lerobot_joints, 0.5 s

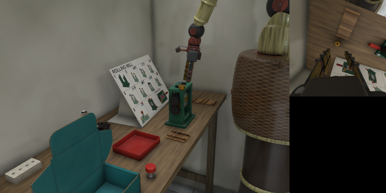R joints 12 -14 85 83 -7 15 151, 469 -98 129, 18 -7 -98, -39 91 -14, 52. Torso joints 393. Camera -4 1128 490, 50 -80 -33, -85 -52 -5
{"j1.pos": 11.6, "j2.pos": -13.5, "j3.pos": 84.6, "j4.pos": 82.7, "j5.pos": -7.2, "j6.pos": 15.0, "j7.pos": 151.3, "grip.pos": 39, "t1.pos": 393.3}

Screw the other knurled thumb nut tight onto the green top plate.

{"j1.pos": 14.9, "j2.pos": 4.4, "j3.pos": 81.1, "j4.pos": 69.9, "j5.pos": -0.1, "j6.pos": 24.7, "j7.pos": 150.0, "grip.pos": 39, "t1.pos": 393.0}
